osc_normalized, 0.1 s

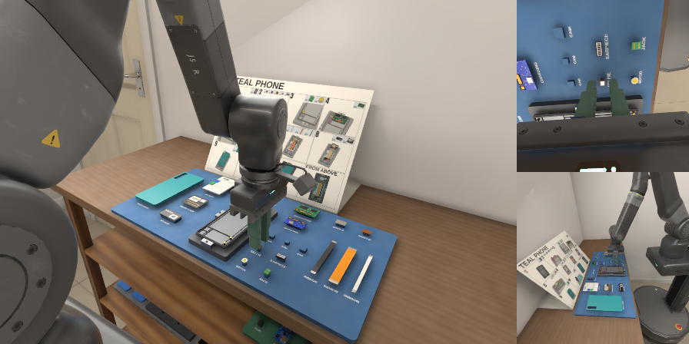R 433 -18 37, 0 0 -100, -100 10 0, 17. Camera 44 -223 384, 80 43 -43, 48 -88 1

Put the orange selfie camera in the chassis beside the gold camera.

[0.002, 0.000, -0.014, 0.000, 0.000, 0.000, 0.69]
